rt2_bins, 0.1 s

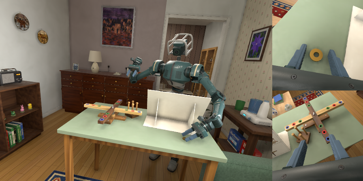R 463 -266 1092, 74 19 -64, 25 -97 0, 52. L 602 360 797, 52 -63 -58, -77 -63 0, 50. Base. Camera 1426 570 1264, -77 -60 -24, -63 77 9

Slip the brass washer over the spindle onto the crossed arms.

0 128 128 128 128 128 128 135 128 128 128 128 128 128 231 128 128 128
